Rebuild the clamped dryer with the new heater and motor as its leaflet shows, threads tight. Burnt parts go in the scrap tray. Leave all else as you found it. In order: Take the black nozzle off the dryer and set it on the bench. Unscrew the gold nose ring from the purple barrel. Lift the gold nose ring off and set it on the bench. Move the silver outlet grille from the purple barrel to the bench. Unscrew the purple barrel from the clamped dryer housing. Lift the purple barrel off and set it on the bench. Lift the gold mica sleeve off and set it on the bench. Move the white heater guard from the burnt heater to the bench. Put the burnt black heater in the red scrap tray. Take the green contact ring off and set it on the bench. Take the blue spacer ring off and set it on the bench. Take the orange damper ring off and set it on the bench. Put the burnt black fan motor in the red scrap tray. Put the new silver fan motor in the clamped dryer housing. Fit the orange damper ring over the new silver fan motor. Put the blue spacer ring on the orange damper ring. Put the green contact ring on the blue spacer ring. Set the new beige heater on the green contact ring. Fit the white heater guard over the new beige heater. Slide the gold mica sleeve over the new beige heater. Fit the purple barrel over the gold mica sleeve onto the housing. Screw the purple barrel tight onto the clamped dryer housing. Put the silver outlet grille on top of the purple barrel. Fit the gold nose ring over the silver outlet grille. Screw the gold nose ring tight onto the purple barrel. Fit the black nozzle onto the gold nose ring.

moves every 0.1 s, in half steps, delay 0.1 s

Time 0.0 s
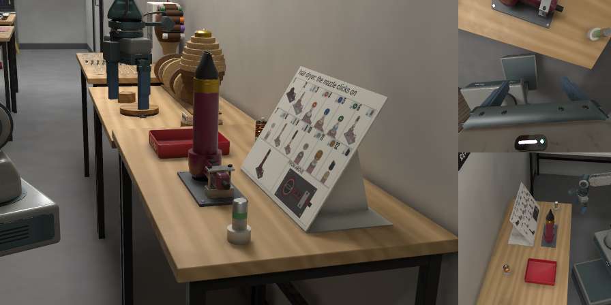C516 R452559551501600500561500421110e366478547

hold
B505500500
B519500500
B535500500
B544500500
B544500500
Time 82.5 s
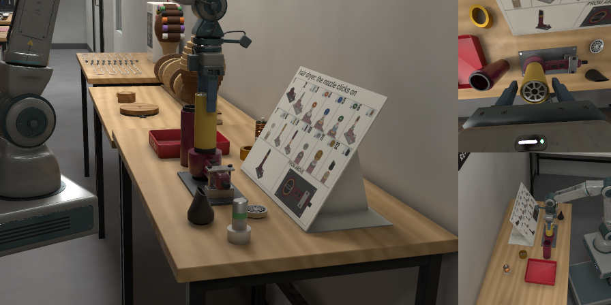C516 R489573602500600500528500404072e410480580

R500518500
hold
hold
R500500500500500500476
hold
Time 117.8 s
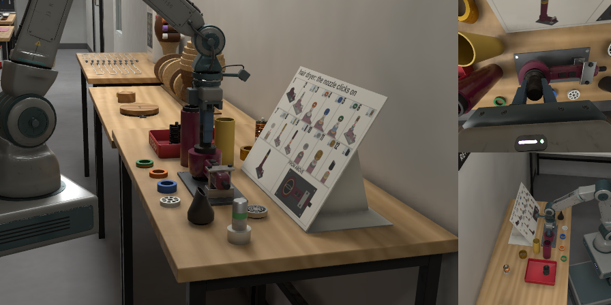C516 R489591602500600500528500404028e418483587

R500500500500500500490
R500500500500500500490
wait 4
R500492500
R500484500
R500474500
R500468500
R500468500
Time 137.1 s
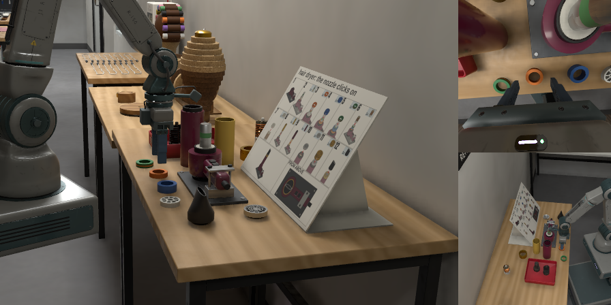C516 R461607609500600500528500404065e409480583

R498512499
hold
hold
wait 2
R500518500
R500534500
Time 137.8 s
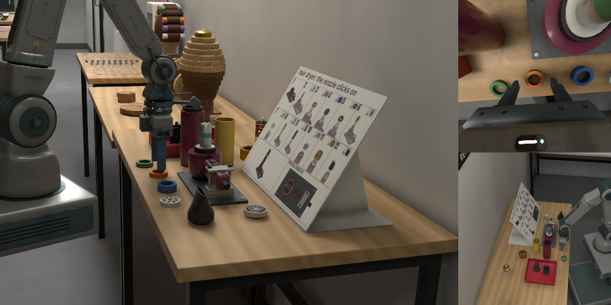C516 R461609609500600500528500404065e412481586

R502530501
R502514501
R500504500
hold
hold
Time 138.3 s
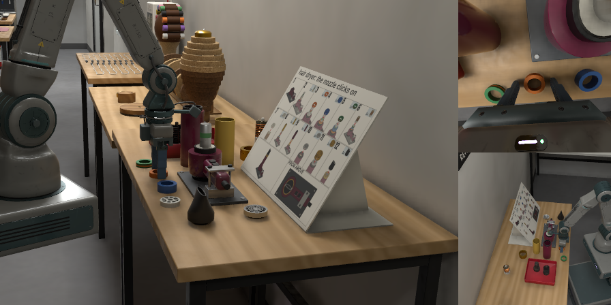C516 R461615609500600500528500404065e416483589

R500500500500500500473
hold
hold
hold
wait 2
R500470500
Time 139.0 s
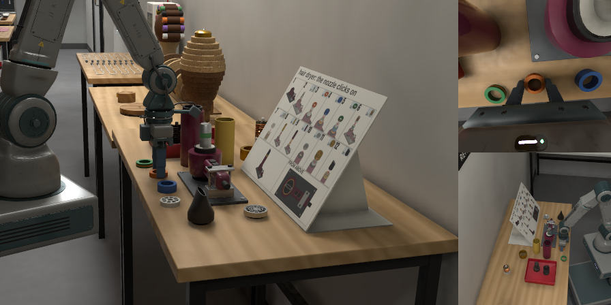C516 R461615609500600500528500404044e416483589

R500436500
R504410497
R511400497
R522394496
R533396493
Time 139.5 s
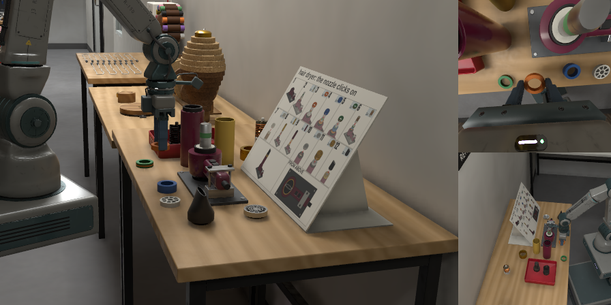C516 R462594609500600500528500404044e404479579

R550408488
R568422484
R586452480
R594482478
R578508481
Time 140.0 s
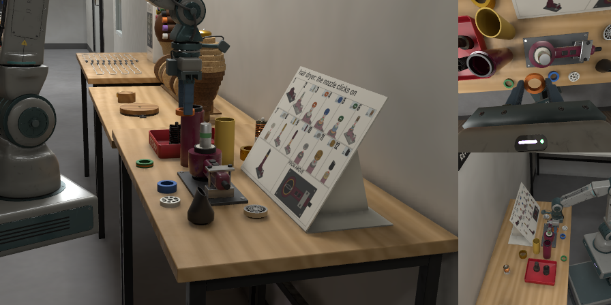C516 R479574605500600500528500404044e403478576

R552518487
R526514494
hold
hold
hold
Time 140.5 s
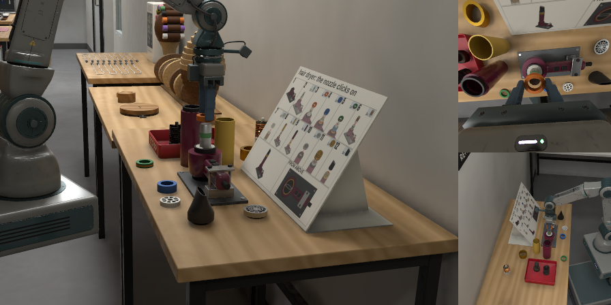C516 R489577602500600500529500404044e412480582

hold
R500506500
R500514500
R500516500
R500514500
R498508499
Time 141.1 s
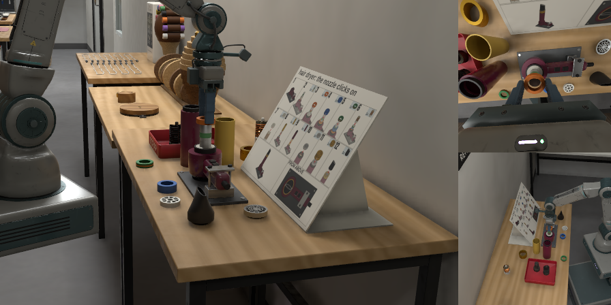C516 R489579602500600500528500404044e413481582

R500504500
hold
hold
R500522500
R500546500
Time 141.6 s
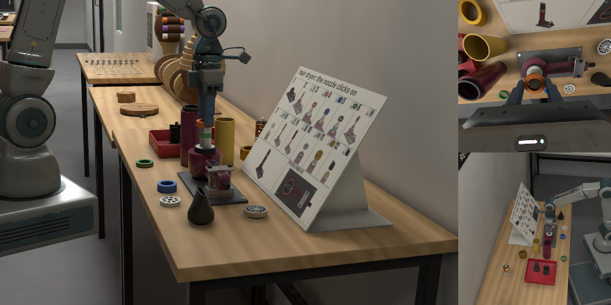C516 R489581602500600500528500404044e414481582

R500556500
R500548500
R498532499
R500516500
R500506500
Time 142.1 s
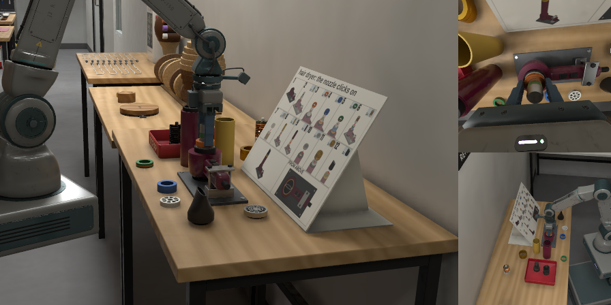C516 R489592602500600500528500404044e419483586

hold
hold
R500500500500500500521
hold
hold
hold
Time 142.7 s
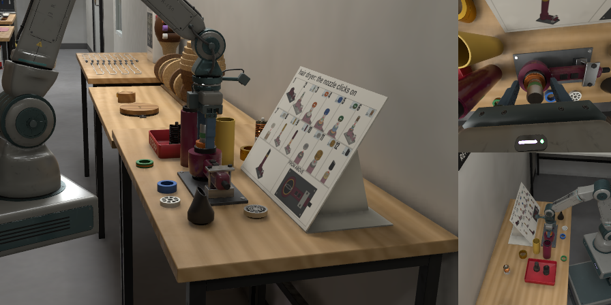C516 R489593602500600500528500404065e419483586

R500486500
R500458500
R500436500
R500428500
R491438491
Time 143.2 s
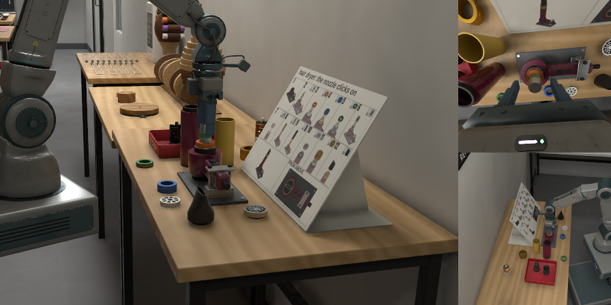C516 R489583602500600500528500404065e416481584

R477452476
R458476459
R441504446
R436534441
R442558446
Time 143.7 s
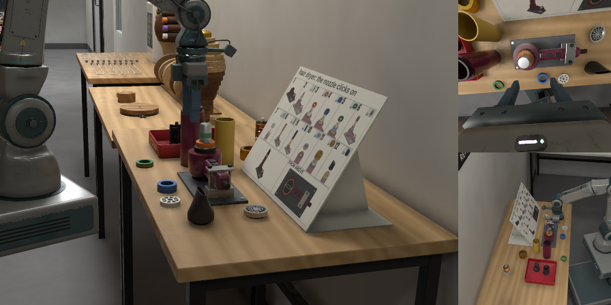C516 R479577593500600500528500404065e404478575

R455578458
R467590469
R477592479
R486586488
R492568494
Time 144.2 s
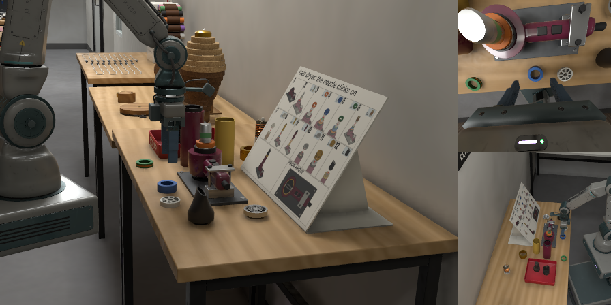C516 R469599583500600500528500404065e405479574

R496544498
R498524499
hold
hold
hold
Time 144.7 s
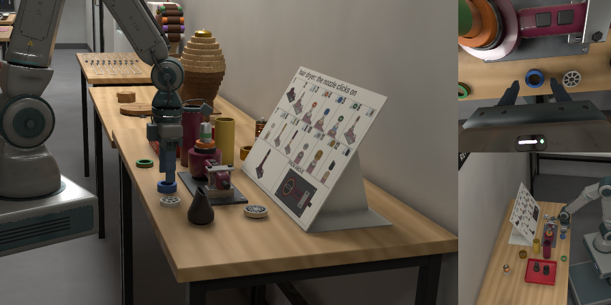C516 R468608583500600500528500404065e413480579

hold
hold
R502522501
R502542501
R500536500
R498516499
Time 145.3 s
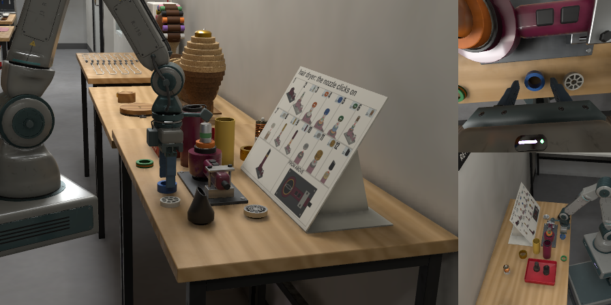C516 R469612583500600500528500404065e418482581

R498504499
hold
hold
R500500500500500500473
hold
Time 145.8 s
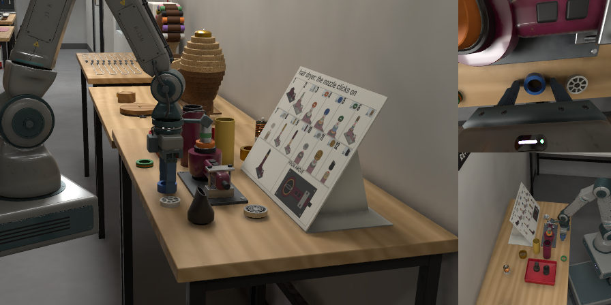C516 R469614583500600500528500404065e420482582

hold
hold
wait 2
R500470500
R502438501
R503412504
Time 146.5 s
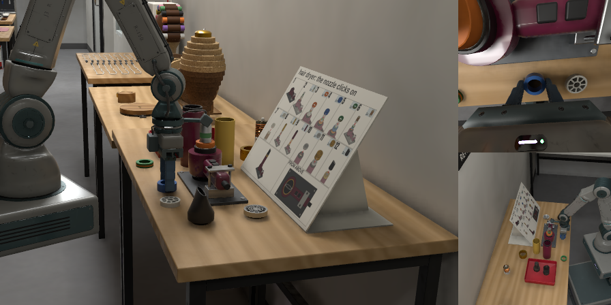C516 R469612583500600500528500404044e417482581

R508400506
R516394513
R523396521
R537408533
R551422545
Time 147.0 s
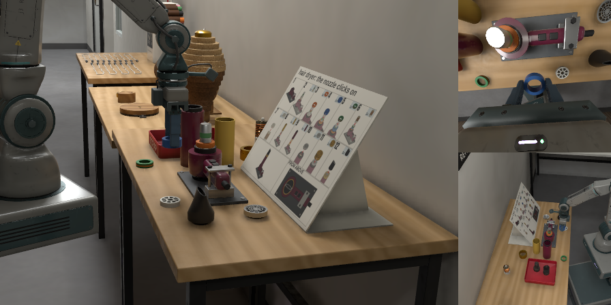C516 R472585586500600500528500404044e400478571

R564452559
R567482565
R557506555
R539516537
R518514517
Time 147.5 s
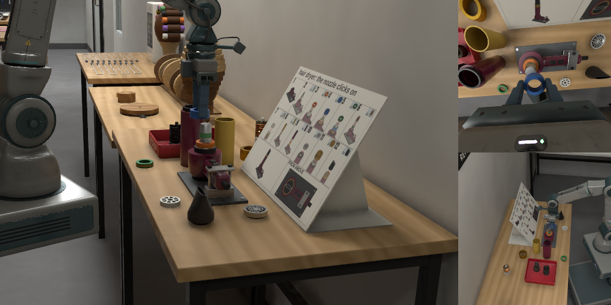C516 R487575600500600500528500404044e409480579

R504506505
hold
R500500500
hold
hold
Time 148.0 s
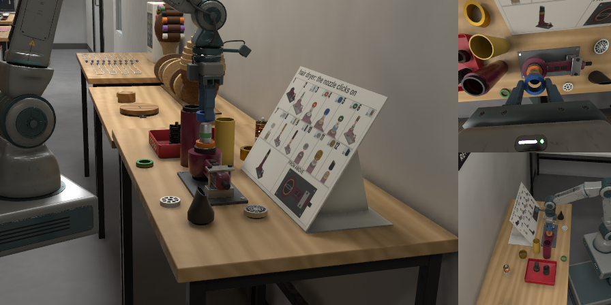C516 R489576602500600500528500404044e412480581

hold
R500506500
R498512499
R498516499
R500514500
R500508500
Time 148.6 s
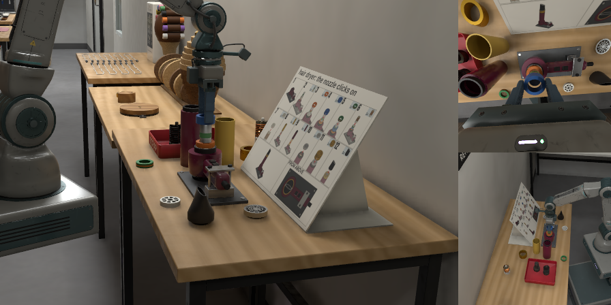C516 R489579602500600500528500404044e413481582

R500504500
hold
hold
R500516500
R500534500
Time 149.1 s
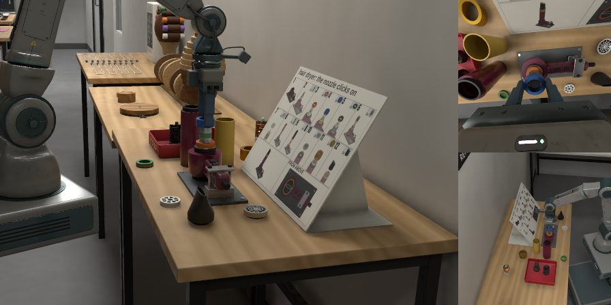C516 R489580602500600500528500404044e413481582

R500540500
R501536498
R501526498
R500516500
hold
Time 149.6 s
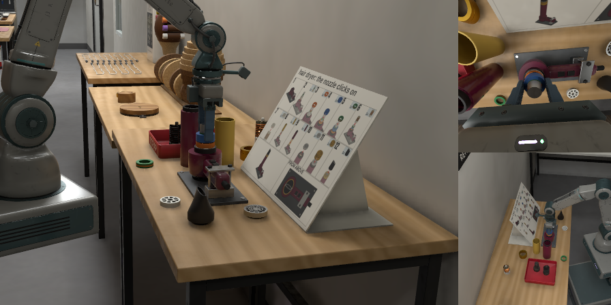C516 R489589602500600500528500404044e417482585

hold
hold
R500500500500500500521
hold
hold
hold
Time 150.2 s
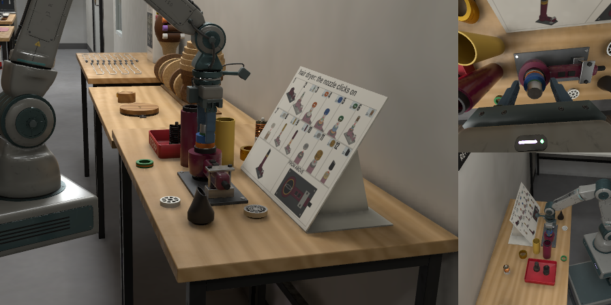C516 R489590602500600500528500404065e418482585

R500486500
R500460500
R499438502
R496430503
R484438512
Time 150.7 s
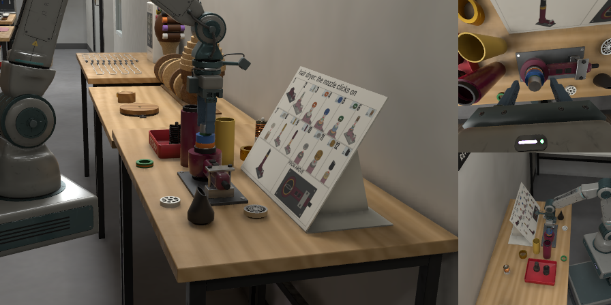C516 R489582602500600500528500404065e414481583

R464458524
R446486537
R432512547
R425532551
R425544551
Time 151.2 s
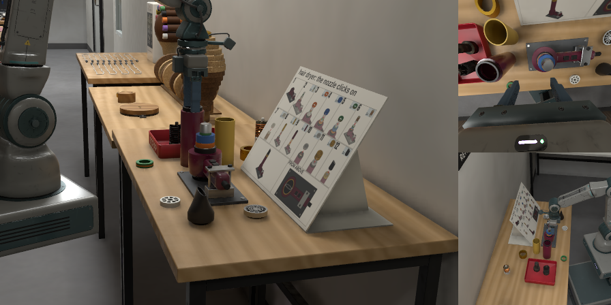C516 R478574610500600500528500404065e404479578

R431554549
R434560546500500500500
R437566541
R441572539
R450576534
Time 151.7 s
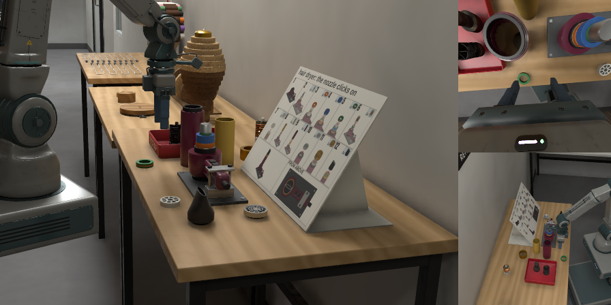C516 R458591624500600500528500404065e403479581

R460578528
R473568517
R486550509
R495528504
R499512502
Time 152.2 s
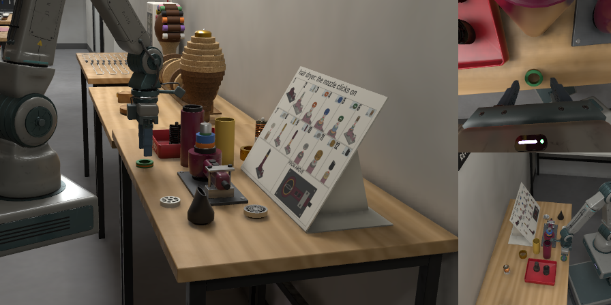C516 R450608629500600500528500404065e409481590

hold
hold
hold
hold
R498518499e504504518
R498534499
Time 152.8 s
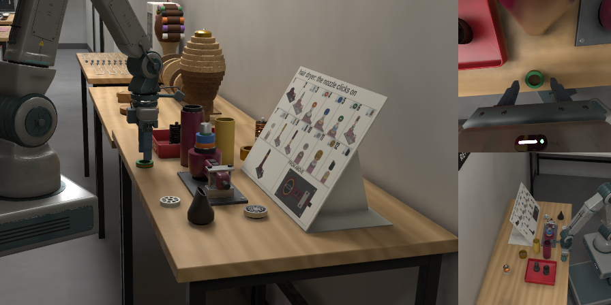C516 R449609629500600500528500404065e410482591

R500530500
R501514498
hold
hold
R500500500500500500473
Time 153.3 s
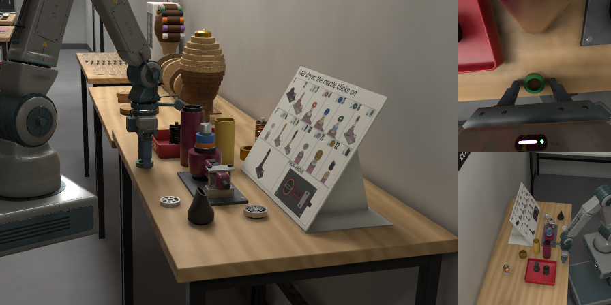C516 R449615629500600500528500404065e412483596

hold
hold
hold
hold
hold
R503470499
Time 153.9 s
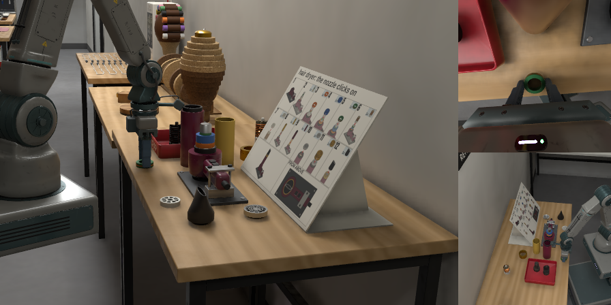C516 R449615629500600500528500404044e412483596

R506438497
R515414490
R525404484
R539404473
R551412464
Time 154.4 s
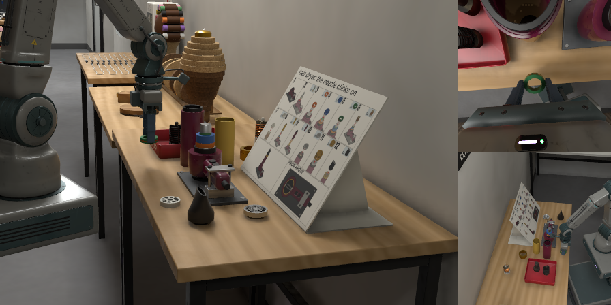C516 R455592625500600500528500404044e402479581

R564424457
R573434453
R578446447
R583458442
R586474442
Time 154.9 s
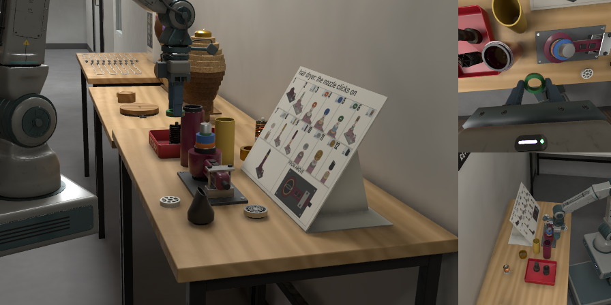C516 R472576613500600500528500404044e402478577

R582488444
R563508459
R539520473
R518516487
hold
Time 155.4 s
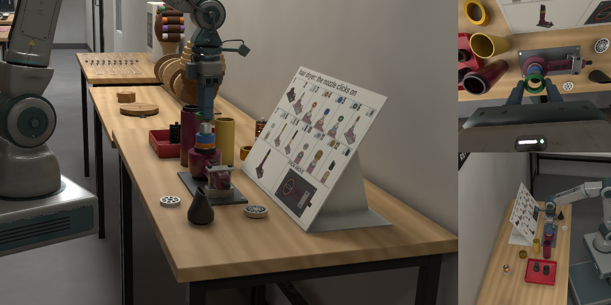C516 R489577602500600500529500404044e411480581

R500500500
hold
hold
R500506500
R499514502
R499516502
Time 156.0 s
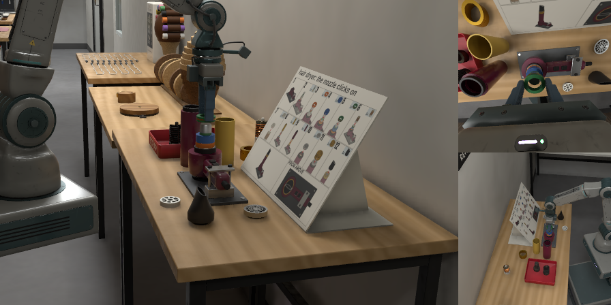C516 R489578602500600500528500404044e412480582

R500514500
hold
R500504500
hold
hold
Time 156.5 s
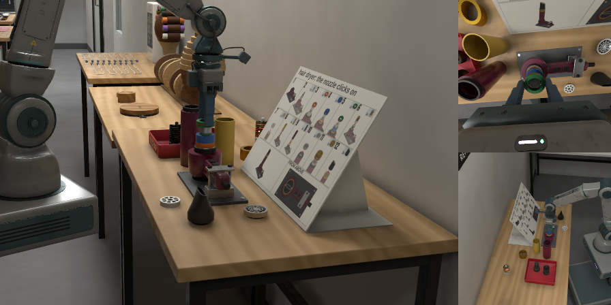C516 R489580602500600500528500404044e413481583

R500516500
R500530500
R500526500
R500512500
R498504499
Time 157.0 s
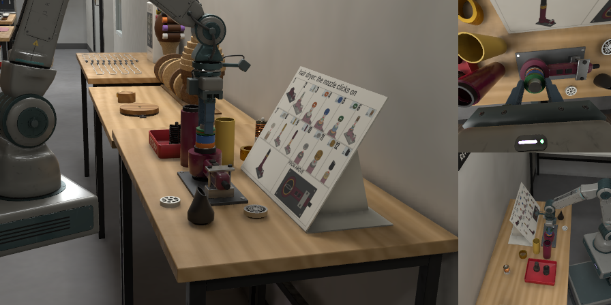C516 R489585602500600500528500404044e415481584

R500502500
hold
hold
R500500500500500500521
hold
hold
